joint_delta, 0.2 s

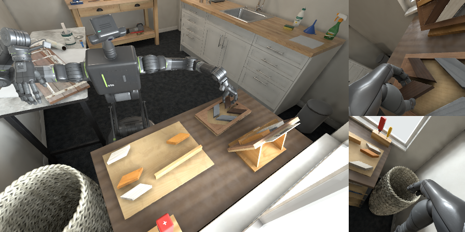R joints 144 75 -71 126 -74 109 -126, 326 -301 315, 0 0 -100, 100 0 0, 96, tips 15 -12 123, 21 106 124, 4 106 125, -13 107 122, -28 104 102. L joints 142 113 -114 101 47 -84 55, 328 695 51, 1 0 -100, -38 -92 0, 33, tips 14 -22 124, 24 -70 125, 6 -71 125, -10 -43 56, -22 -42 51. Torso joints 158. Base. Camera 1029 107 794, -65 20 -73, 26 96 3

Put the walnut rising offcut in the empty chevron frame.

L493503491516476505520485t501484497i499508498m500508498r500501500l500500500 B500500500
